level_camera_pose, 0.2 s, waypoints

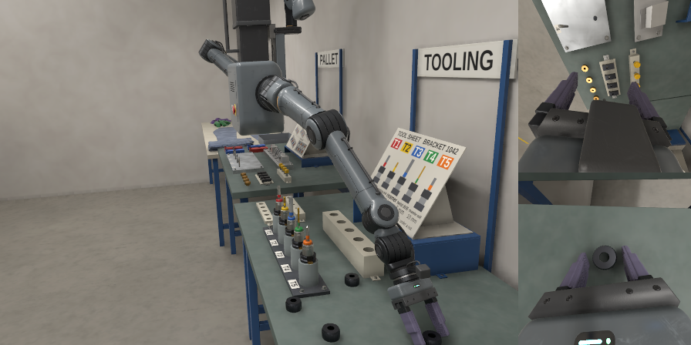R 353 604 810, 25 78 -57, -91 0 -40, 61. L -27 337 2279, 0 100 0, 97 0 -24, 94. Base. Camera 1446, -1 25 97, 100 5 0
R588651453525578443409500460061 L493584820500600500597500476094 B500500500

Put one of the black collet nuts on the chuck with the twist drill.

R588651453525578443409500460021
